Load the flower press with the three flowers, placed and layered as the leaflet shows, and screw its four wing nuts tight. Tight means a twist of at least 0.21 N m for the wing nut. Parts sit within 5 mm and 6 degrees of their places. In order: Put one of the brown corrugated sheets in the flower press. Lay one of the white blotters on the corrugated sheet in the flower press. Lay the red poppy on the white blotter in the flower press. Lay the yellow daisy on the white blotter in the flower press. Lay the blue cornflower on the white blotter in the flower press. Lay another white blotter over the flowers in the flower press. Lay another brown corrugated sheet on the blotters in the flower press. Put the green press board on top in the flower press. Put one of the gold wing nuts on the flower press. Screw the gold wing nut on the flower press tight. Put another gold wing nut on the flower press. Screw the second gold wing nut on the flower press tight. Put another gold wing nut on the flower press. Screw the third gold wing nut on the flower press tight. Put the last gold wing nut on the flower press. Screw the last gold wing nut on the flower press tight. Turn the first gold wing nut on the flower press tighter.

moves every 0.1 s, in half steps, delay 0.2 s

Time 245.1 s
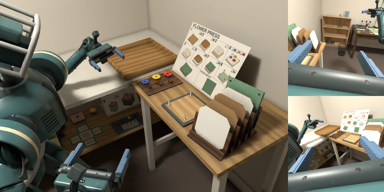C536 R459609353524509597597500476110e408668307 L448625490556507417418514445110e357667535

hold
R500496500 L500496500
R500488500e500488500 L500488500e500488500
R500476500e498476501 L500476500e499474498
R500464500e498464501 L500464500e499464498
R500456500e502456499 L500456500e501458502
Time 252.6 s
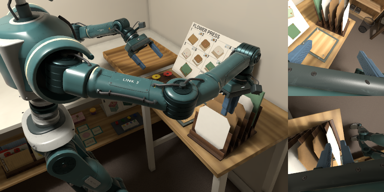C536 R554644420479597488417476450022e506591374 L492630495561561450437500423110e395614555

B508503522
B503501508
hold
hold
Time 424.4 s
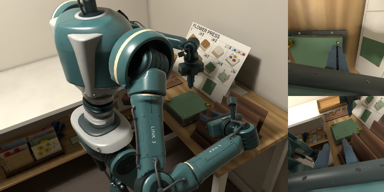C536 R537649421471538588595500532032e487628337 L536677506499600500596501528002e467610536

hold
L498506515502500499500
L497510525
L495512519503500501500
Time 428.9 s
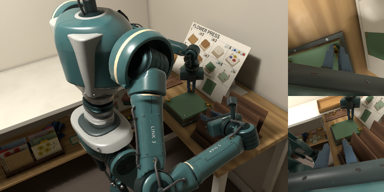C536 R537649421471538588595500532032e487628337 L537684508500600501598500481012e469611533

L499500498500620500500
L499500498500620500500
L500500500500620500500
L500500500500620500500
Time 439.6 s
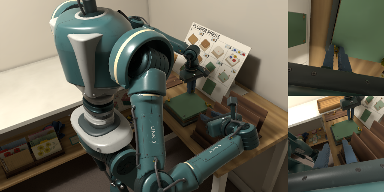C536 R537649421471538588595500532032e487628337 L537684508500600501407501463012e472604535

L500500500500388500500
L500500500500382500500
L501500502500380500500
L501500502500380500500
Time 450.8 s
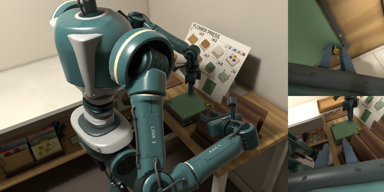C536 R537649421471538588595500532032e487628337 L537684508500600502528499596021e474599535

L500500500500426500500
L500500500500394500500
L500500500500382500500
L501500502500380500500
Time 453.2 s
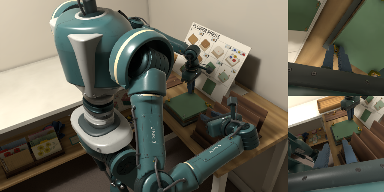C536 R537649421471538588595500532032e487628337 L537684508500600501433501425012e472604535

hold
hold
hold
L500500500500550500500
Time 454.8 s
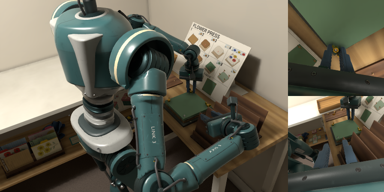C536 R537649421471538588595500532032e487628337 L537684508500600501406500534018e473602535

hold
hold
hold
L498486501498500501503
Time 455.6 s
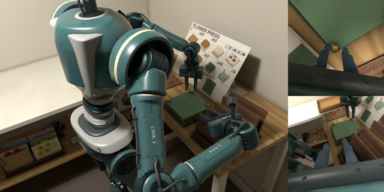C536 R537649421471538588595500532032e487628337 L537679508500600501406500535030e473600536

L450490545501408502500e455486545
L447498544501402502500
L446500545500400500500
L444500546500398500500
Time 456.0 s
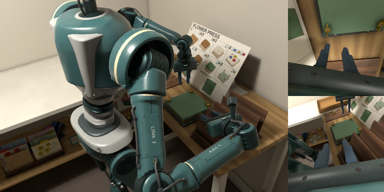C536 R537649421471538588595500532032e487628337 L527675516500600500403500476030e465596545

L446500545501400502500
L447500544499400503500
L447502547499398503500
L447504547501400502500
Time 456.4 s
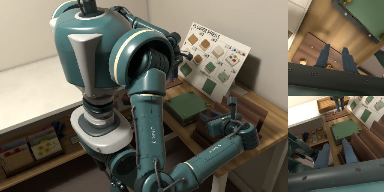C536 R537649421471538588595500532032e487628337 L515675526500600500446500416030e452596553

L447510544501400502500
L450514540500402500500
L453518541500404500500
L460518534501420502500
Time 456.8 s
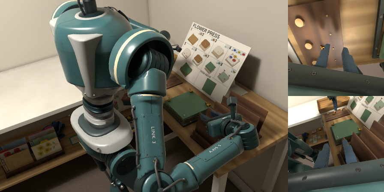C536 R537649421471538588595500532032e487628337 L504676536499600500519500402030e438597558

L469514526501440502500e470500505
L482508516500464500500e483496503
L493504507500484500500
hold
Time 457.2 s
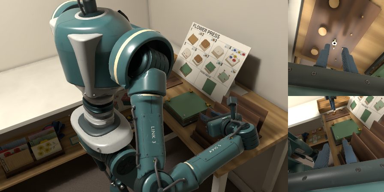C536 R537649421471538588595500532032e487628337 L496680542499600500567500426030e428599560

hold
L501518497500500500479
L500534496500498500500
L498536497
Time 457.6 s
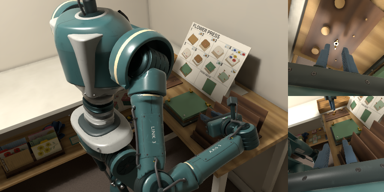C536 R537649421471538588595500532032e487628337 L495680543500600500570500428030e427598560

L499530498
L499524498
L499520498502500499500
L500512500
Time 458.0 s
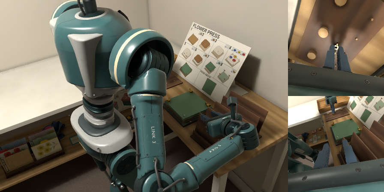C536 R537649421471538588595500532032e487628337 L495688542499600500570500429008e429602559

hold
hold
L500502500500500500492
hold
hold
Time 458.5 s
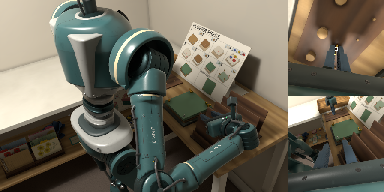C536 R537649421471538588595500532032e487628337 L495689542500600501570501429008e429603558

hold
hold
hold
L501476497498496501500
L504450488498492501500
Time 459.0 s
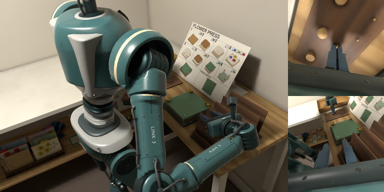C536 R537649421471538588595500532032e487628337 L495689542500600501570501429002e429603558

L516440457500486500500
L527446422500478500500
L535460396498474501500
L540472381498470501500e577512476
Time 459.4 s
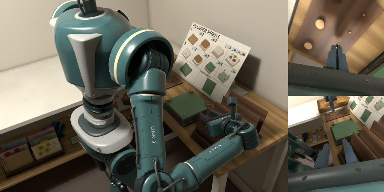C536 R537649421471538588595500532032e487628337 L497680535500600500576500435002e429600559

L542480373500468500500
L542482373500468500500
L543488372498468501500
L544494374498466501500
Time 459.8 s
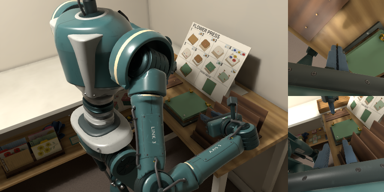C536 R537649421471538588595500532032e487629337 L506674509500600500589500454002e444603554

L543502372500466500500
L542506373500468500500
L539512384500474500500
L534518399500478500500
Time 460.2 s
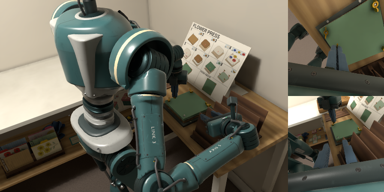C536 R537649421471538588595500532032e487628337 L516673482500600500597500477002e464610540

L524522421499486498500
L517524445499494498500
L509516473
hold
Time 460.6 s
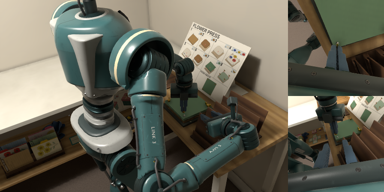C536 R537649421471538588595500532032e487628337 L522677462500600500600500491002e475615522

hold
hold
L500506514500498500500
L500512526
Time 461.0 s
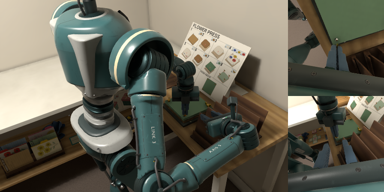C536 R537649421471538588595500532032e487628337 L523678460500600500600500491002e477616518

L499514522
L500512507
L500512500
L501512497
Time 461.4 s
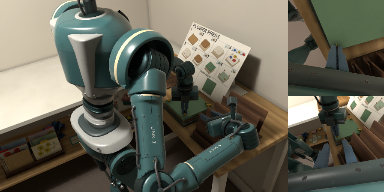C536 R537649421471538588595500532032e487629337 L523681464500600500600500492002e475617521

L500510500
hold
hold
L500506500500546500500
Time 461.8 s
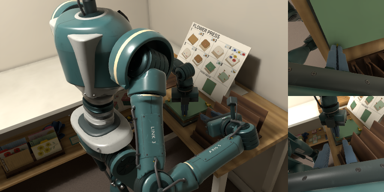C536 R537649421471538588595500532032e487628337 L523682463500600500600500492002e475617520

L500506500502592499500
L500506500502610499500
L500506500500612500500
L498506501500610500500
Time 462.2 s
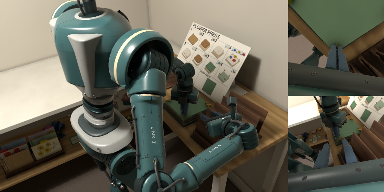C536 R537649421471538588595500532032e487628337 L523682463500600500587500450002e476615521

L498506501499612498500
L498506501500612500500
L497506499500612500500
L497506499499612498500
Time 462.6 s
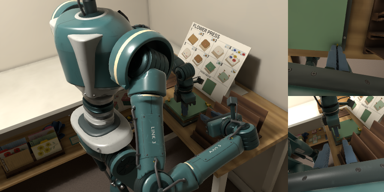C536 R537649421471538588595500532032e487629337 L523682463500600500523500403002e479609521

L497506499499610498500
L497506499500612500500
L497506499500612500500
L497506499500612500500
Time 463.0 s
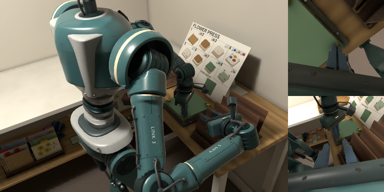C536 R537649421471538588595500532032e487629337 L523682463500600501435501424002e482603521

L497506499498612501500
L497506499498612501500
L497506499498596501536
L497506499498516501500
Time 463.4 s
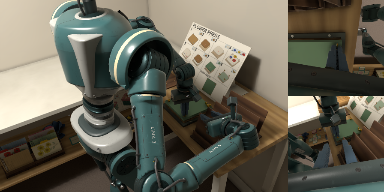C536 R537649421471538588595500532032e487629337 L523682463500600501401500487002e483600521

L497506499500430500500
L503506501500388500500
L501506502501380502500e492516503
L500502500500382500500
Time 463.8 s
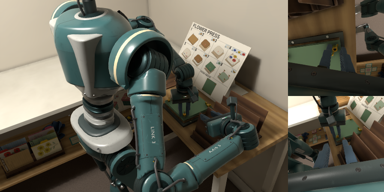C536 R537649421471538588595500532032e487629337 L523682463500600501402500479025e483600521

L500502500500380500500
L500504500501382502500
L503504501501380502500
L500504500500380500500
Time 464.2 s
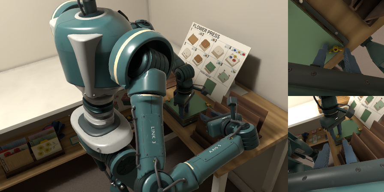C536 R537649421471538588595500532032e487628337 L523683463500600500456500410038e482604521

L500504500500380500500
L500504500501380502500
L500504500501382502462
L500502500500382500500
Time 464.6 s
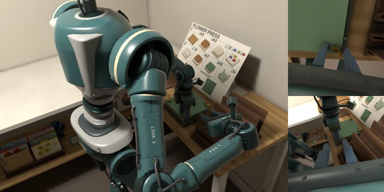C536 R537649421471538588595500532032e487628337 L523684463500600500543500410038e479610521

L501500502500396500500
L500500500500480500500
L500500500502570499500
L499500498502612499500
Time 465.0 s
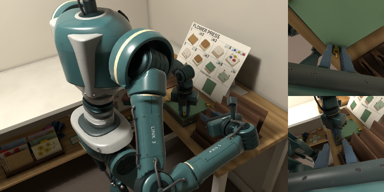C536 R537649421471538588595500532032e487628337 L523685463500600500593500463015e476616520

L500500500500620500500
L497500499500620500500
L497500499499620498500
L497500499500620500500
